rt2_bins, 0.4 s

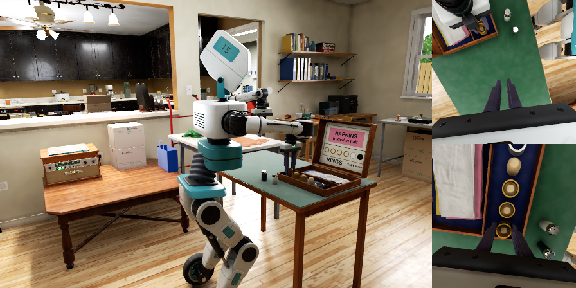R 471 -30 53, 0 0 -100, -98 -20 0, 41. L 398 183 238, 0 0 -100, -100 0 0, 16. Base. Camera -496 -1417 578, 34 92 -21, 94 -35 -2

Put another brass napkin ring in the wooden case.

0 128 128 118 128 128 128 180 128 128 128 128 128 128 224 128 128 128
